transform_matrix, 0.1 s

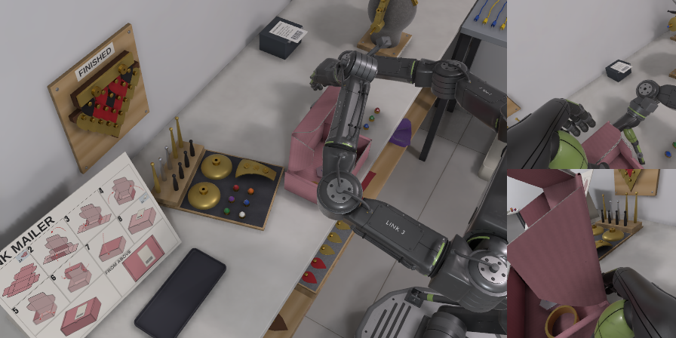R 555 -193 54, -52 50 -69, 70 71 -1, 96, tips 15 -10 123, 21 105 125, 4 104 125, -12 104 122, -28 103 103. L 534 -149 284, -6 -32 -95, -96 28 -4, 54, tips 15 -12 125, 21 -81 125, 4 -81 125, -13 -81 122, -27 -83 109. Base. Camera 146 877 1262, 34 -54 -77, -85 -53 0
right matrix: -0.484 0.704 -0.519 0.555 0.494 0.710 0.502 -0.193 0.722 -0.014 -0.692 0.054; gripper: 0.096; thumb: 0.015 -0.010 0.123; index: 0.021 0.105 0.125; middle: 0.004 0.104 0.125; ring: -0.012 0.104 0.122; little: -0.028 0.103 0.103
left matrix: -0.277 -0.959 -0.057 0.534 -0.906 0.280 -0.316 -0.149 0.319 -0.035 -0.947 0.284; gripper: 0.054; thumb: 0.015 -0.012 0.125; index: 0.021 -0.081 0.125; middle: 0.004 -0.081 0.125; ring: -0.013 -0.081 0.122; little: -0.027 -0.083 0.109
base: 0.000 0.000 0.000

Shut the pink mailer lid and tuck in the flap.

right matrix: -0.484 0.704 -0.520 0.555 0.494 0.710 0.502 -0.193 0.723 -0.013 -0.691 0.054; middle: 0.004 0.105 0.125; little: -0.028 0.104 0.103
left matrix: -0.210 -0.963 -0.166 0.548 -0.912 0.254 -0.322 -0.147 0.353 0.084 -0.932 0.288; gripper: 0.052; thumb: 0.015 -0.015 0.125; index: 0.021 -0.078 0.125; middle: 0.004 -0.080 0.125; ring: -0.013 -0.078 0.122; little: -0.027 -0.080 0.109
